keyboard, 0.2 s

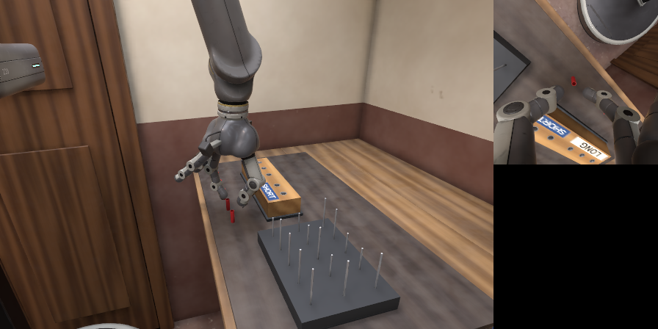R -45 311 564, -8 100 4, -85 -9 52, 28, tips 0 -30 176, 30 125 157, 0 21 178, -30 125 157. Camera 397, -1 40 92, 100 3 0

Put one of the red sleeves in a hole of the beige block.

> f13 w1 q1 x13 thumb 0 1 -2 index 0 -2 2 middle 0 -12 -4 ring 0 -2 2
